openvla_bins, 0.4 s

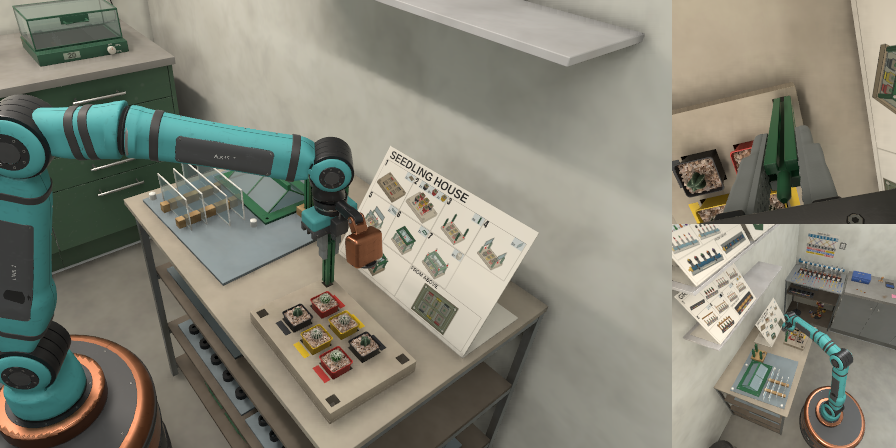R -16 57 1144, -3 76 65, 81 -36 46, 20. Base. Camera 865, 4 -80 -60

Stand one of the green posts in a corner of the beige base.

127 132 128 134 128 128 0 128 128 128
